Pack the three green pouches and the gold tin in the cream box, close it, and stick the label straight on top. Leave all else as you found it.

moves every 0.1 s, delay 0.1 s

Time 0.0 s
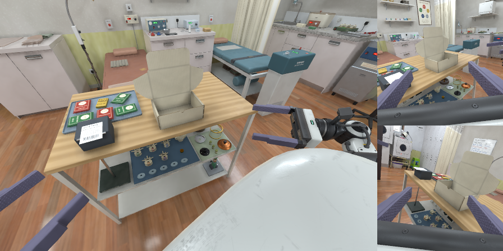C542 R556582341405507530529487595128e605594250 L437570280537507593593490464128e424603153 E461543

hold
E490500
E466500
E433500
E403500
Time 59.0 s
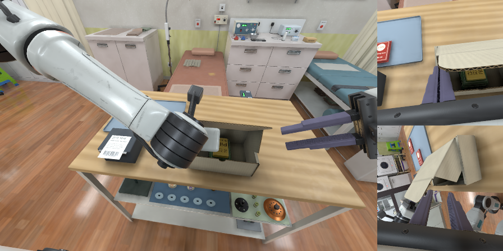C542 R560569308420555524540579454034e635539220 L503587326510572568599497488002e433507304 E511543

R497495501492500517500
R496495501492500517500
R496495502491500517500
R497495502491500517500
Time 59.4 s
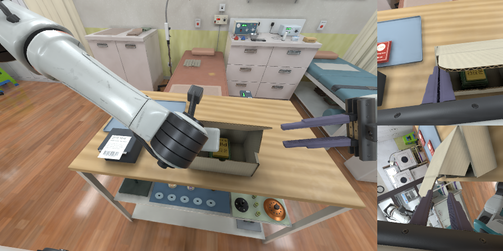C542 R559567309408535518519581444034e635542223 L503587326510572568599498488002e433507304 E511543

R497494502492500517500
R497494502492500516500
R498495502492500515500
R498496502493500514500
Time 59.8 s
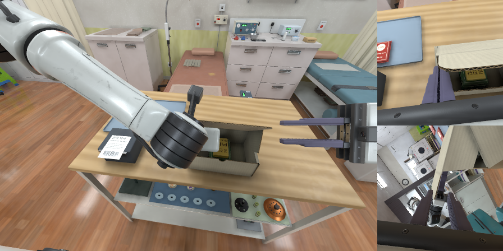C542 R557565310402512515499575434034e634546226 L503587326510572568599498488002e433507304 E511543

R499498501496500508500
hold
hold
R500500500500500500500
R498500500
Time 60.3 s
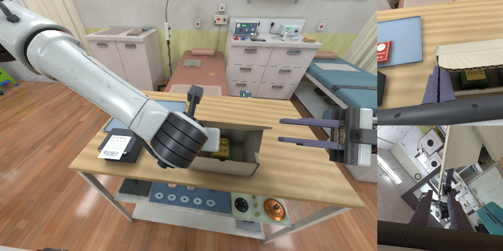C542 R557563310401500514490570429034e634548227 L503587326510572568599498488002e433507304 E511543

R491500501
R484500502
R482500502
R483500502
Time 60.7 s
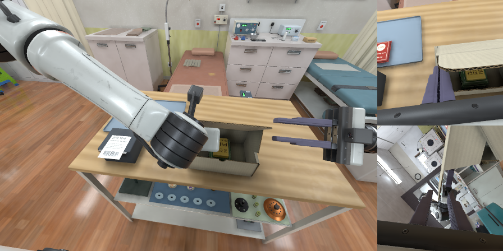C542 R552563311401500514490570429034e633548228 L503587326510572568599498488002e433507304 E511543

R484500503
R486500502
R492500501
hold
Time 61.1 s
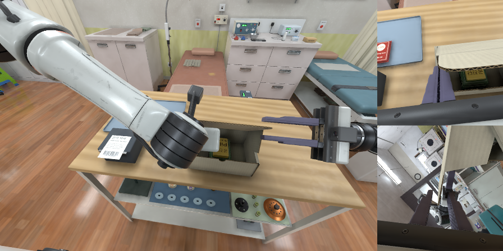C542 R546563312401500514490569429034e633549231 L503587326510572568599498488002e433507304 E511543

R500500500
R500500500500500500466 L501500500501500500522
hold
hold
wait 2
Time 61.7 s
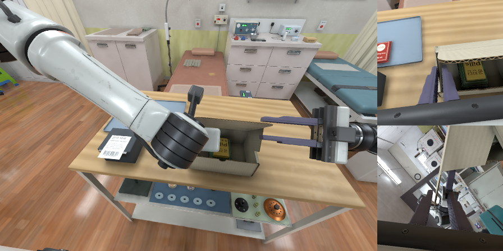C542 R546563312401500514490569429026e633549231 L504587326510572569599497488021e433507305 E511543

L499500500
L499498499
L499492493499502500500
L497486486498505500500
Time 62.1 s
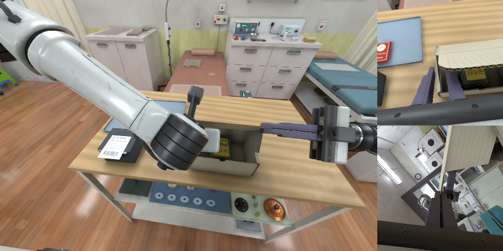C542 R546563312401500515489570429002e633549231 L503587326510572569599498488024e433507304 E511543

L490484485498508501500
R500501500501499499500 L483485489497511501500
R500504498507499499500 L479488496496513501500
R499506496513500498500e501498497 L477492502496513501500
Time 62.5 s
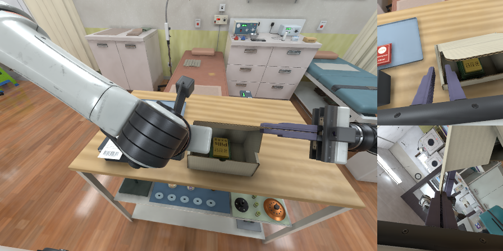C542 R546563312401500514489570430002e632549231 L499580321517574565597498476024e421504301 E511543

R499507495517500497500e501500496 L483493504496513501500
R499508495518500497500e501502495 L489492504496513501500
R499508496518500497500 L495491504496513501500
R499508497518500497500 L499490503496514501500
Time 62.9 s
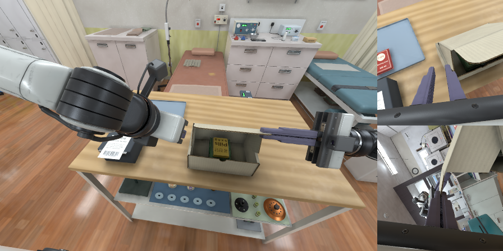C542 R545566310401499514492585448002e633550230 L492577321529578556590497457024e400508293 E511543

R499508497519500497500 L502490503496514501500
R499508497519500497500 L504489503496513501500
R499508498519500497500 L505490502496513501500e495500495
R499508498519500497500 L506491501497514501540
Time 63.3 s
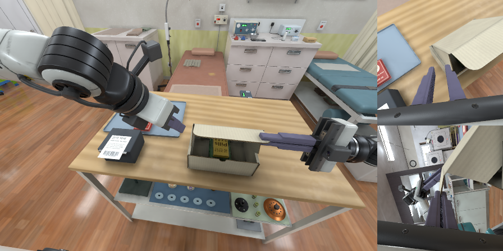C542 R545570308401499514496596472002e633552229 L492572323538582544580495440024e392511288 E511543

R499508499519500497500 L508491501497514501540
R499509499518500497500 L510492500496514501540
R500509499518500497500 L513493499496514501540
R500509500519500497500 L514494499496514501535
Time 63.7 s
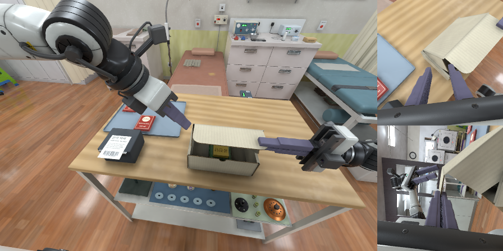C542 R545573307401500514499600500002e633554228 L496568323544584530566492425049e392511289 E511543

R500508501519500497500 L516494498496513501500
R500508501518500497500 L518495498497513501500
R500508501519500497500 L521497497497514501500
R500508502519500497500 L524497497496514500500
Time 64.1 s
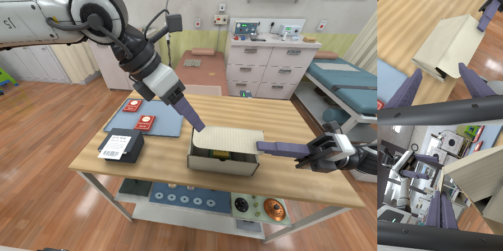C542 R545577307401500514503596527002e632557229 L503566322548587516549488414084e398512293 E511543

R500508503518500497500 L524498497496513501500
R500508503518500497500 L524498496497513501500e526499513
R500507503519500497500 L524498496497513501500e527499512
R500507504519500497500 L524497496496513500500
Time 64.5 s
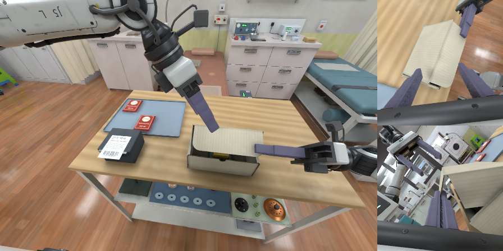C542 R545580309401500514507585552002e631560229 L513564321548588500530484406084e409512300 E511543

R500506504517500497500 L524497497496513500500
R500505503514500498500e499501503 L523498497496513501500
R500501500502500500500 L523498496497514501500
R500496497490500501500 L523499496497513501500
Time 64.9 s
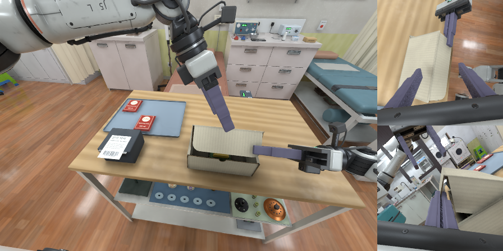C542 R545583310401500514510570571002e630562231 L524563319546588485511478403084e423514305 E511543

R499494495484500502500 L522502496497511500500
R499493495483500502500 L520506497497510500500
R499493495483500502500 L516509498498507500500
R500493496483499502500 L513512498499505500500
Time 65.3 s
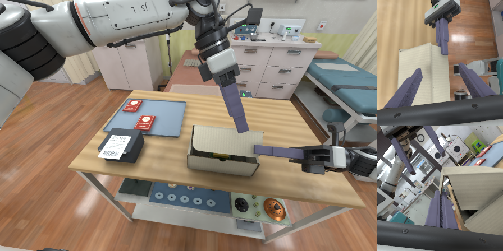C542 R545581309401500515508583555002e631559229 L533564318541587473493473404084e437517308 E511543

R500493496482499502500 L510515499500503500500
R500494496483499502500 L508516499500502500500
R500494497484500502500 L508515499
R500495498485500502524 L507514499500501500500
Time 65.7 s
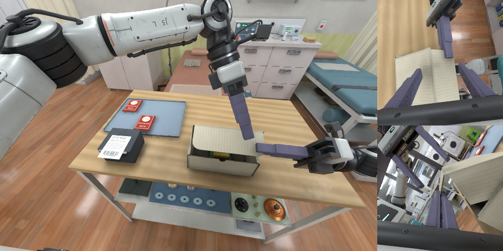C542 R545578307401500515504595531002e632557228 L538570317539587469487472405084e443521309 E511543

R500497499491500501500 L504508499
hold
L500500501
R500500500
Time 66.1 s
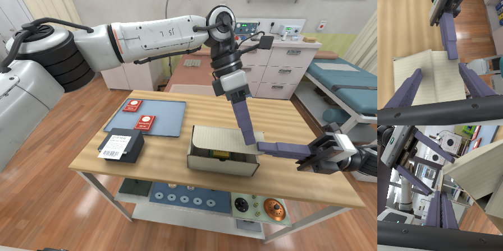C542 R545576307401500515502599517012e632556227 L540574316538587469486472405084e445523310 E511543

hold
R503500500
R516500498
R530501498
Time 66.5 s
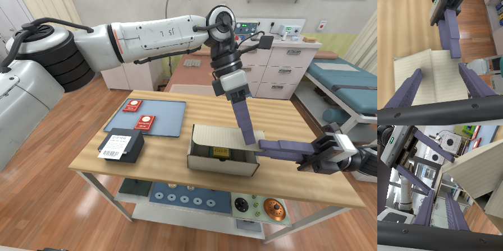C542 R545576306401500515502598517026e632556227 L540574317538587469487472405084e445522310 E511543

R536505505499500497500
R535509517497500493500
R524515533495500489500e494497526
R514521545493501487500
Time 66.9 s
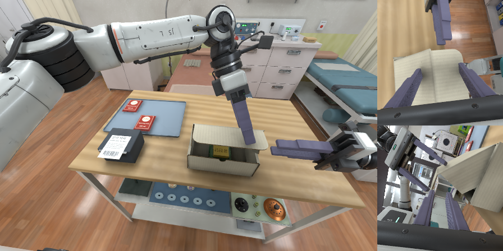C542 R559578309401505515507599515026e633555227 L540574317538587469487472405085e445522310 E511543

R509524551492501485500
R508524551492502484500
R508523551493502484500
R506524550493502485500
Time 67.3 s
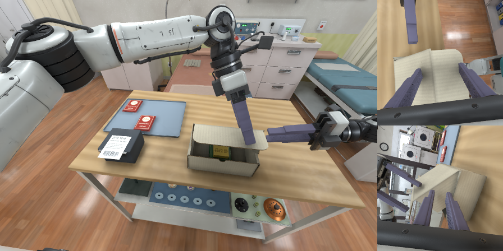C542 R565588330405527514528596504026e626554247 L540574317538587469486472405084e445522310 E511543

R494524545494502486500
R481523536495502488500
R469520523497502492500
R462516512499501496500
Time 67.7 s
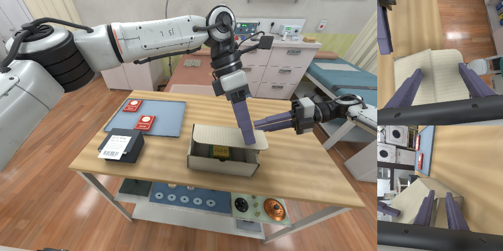C542 R563598349412547512547588494026e610553267 L540574317538587469487472405085e445522310 E511543

R460512504
R462510501e498501502
R469508499
R477505498
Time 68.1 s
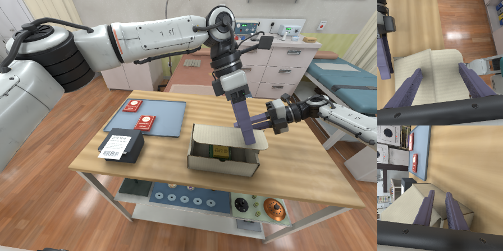C542 R546604352414550512550587493026e607554270 L540574317538587469486472405084e445523310 E511543

R488502498
hold
hold
hold
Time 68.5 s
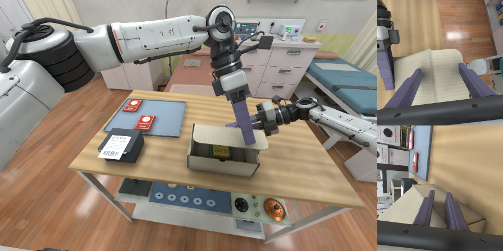C542 R540605351414550512550587493026e607555270 L540574317538587469486472405085e445523310 E511543

hold
L501505502504500500500
R500500499 L501509504509500499500
L501511505511500498500
L501510506511500498500
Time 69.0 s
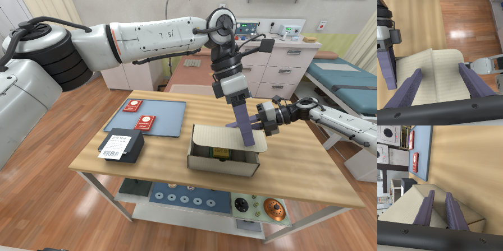C542 R540605351414550512550587493026e607555270 L541576317539589475486478403085e444522310 E511543

R500501500 L501510507510500499500
L501511508508500499500
L501511509
R500500500 L501510510e502501500
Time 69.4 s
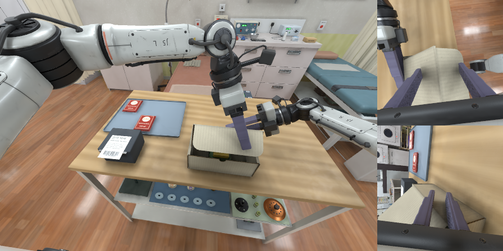C542 R540605351414550512550587493026e607555270 L541580320541590488486493401085e441521310 E511543

L501510511e505503501
L501510510
L501511508500500500500
L501512506
